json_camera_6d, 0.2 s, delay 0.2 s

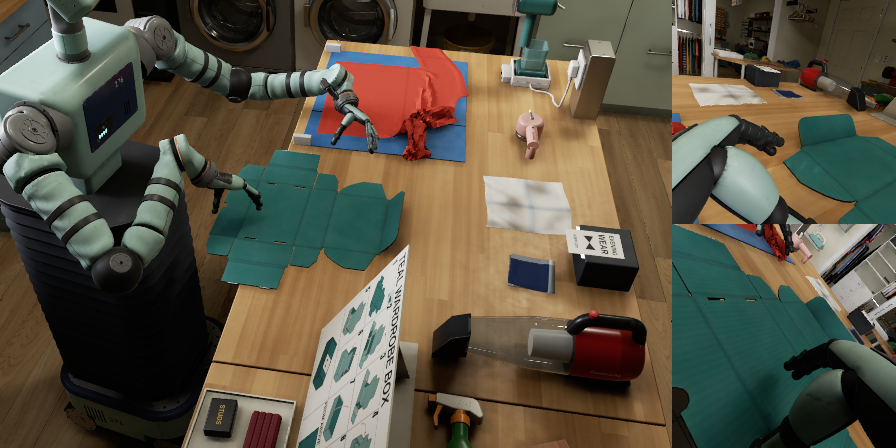R -230 -39 1563, 6 73 68, 99 -15 7, 81, tips 13 -10 103, 18 89 104, 3 89 105. L 42 -200 1713, -28 93 -25, -93 -20 30, 81, tips 13 10 103, 18 -89 104, 3 -90 105. Base. Camera 1966, 2 -74 -67
{"right": {"position": [-0.230, -0.039, 1.563], "rotation": [-0.153, -0.667, 0.730, 0.987, -0.146, 0.073], "gripper": 0.081, "thumb": [0.013, -0.010, 0.103], "index": [0.018, 0.089, 0.104], "middle": [0.003, 0.089, 0.105]}, "left": {"position": [0.042, -0.200, 1.713], "rotation": [-0.230, -0.314, -0.921, -0.933, -0.197, 0.300], "gripper": 0.081, "thumb": [0.013, 0.010, 0.103], "index": [0.018, -0.089, 0.104], "middle": [0.003, -0.090, 0.105]}, "base": [0.000, 0.000, 0.000]}

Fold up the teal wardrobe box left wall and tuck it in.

{"right": {"position": [-0.229, -0.039, 1.563], "rotation": [-0.153, -0.667, 0.729, 0.987, -0.145, 0.074], "gripper": 0.081, "thumb": [0.013, -0.010, 0.104], "index": [0.018, 0.089, 0.104], "middle": [0.003, 0.090, 0.105]}, "left": {"position": [0.043, -0.199, 1.713], "rotation": [-0.229, -0.314, -0.921, -0.933, -0.198, 0.299], "gripper": 0.080, "thumb": [0.013, 0.010, 0.104], "index": [0.018, -0.090, 0.104], "middle": [0.003, -0.090, 0.105]}, "base": [-0.052, -0.023, -0.002]}
